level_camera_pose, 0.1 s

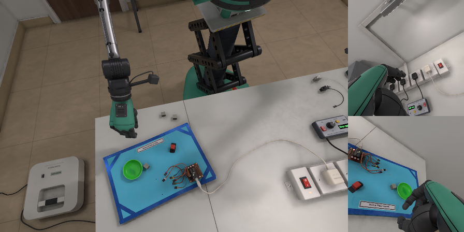R -166 569 226, 0 100 0, -1 0 -100, 6, tips 15 32 123, 16 62 124, 6 44 73, -10 40 65, -21 39 58. L 439 345 283, 0 100 0, -37 0 93, 96, tips 15 12 123, 21 -106 124, 4 -106 125, -13 -107 122, -28 -104 102. Base. Camera 687, -5 90 44, 100 5 0
R458642307500600500499500400006t500500500i500500500m500500500r500500500l500500500 L610586321500600500463500593096t500500500i500500500m500500500r500500500l500500500 B500500500

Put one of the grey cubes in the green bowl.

R459644302500600499513499401005t500495501i499504501m500500502r500500501l500500501
